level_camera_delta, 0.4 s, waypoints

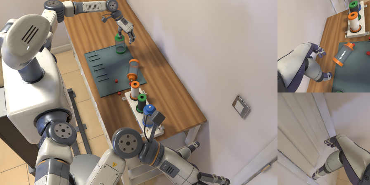R 184 602 218, 81 48 33, 43 -12 -90, 96, tips 15 -12 123, 21 106 124, 4 106 125, -13 107 122, -28 104 102. L -73 1030 1164, 0 100 -1, -86 0 51, 58, tips 15 -10 124, 23 -83 126, 6 -83 125, -10 -40 66, -21 -39 59. Base. Camera 1269, 1 81 59, 100 -1 0

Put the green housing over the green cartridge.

R500500500 L459524595501446500501t500500500i500500500m500500500r500500499l500500500 B500500500
